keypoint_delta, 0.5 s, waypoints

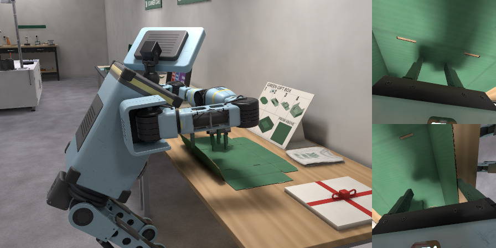R 84 520 1514, 4 100 1, -95 4 -31, 110. L 158 587 1641, 7 98 -20, 95 0 33, 54. Base. Camera 1404, 0 27 96, 100 1 0

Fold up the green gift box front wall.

R500501500 L500504501479500492524500507 B500500500
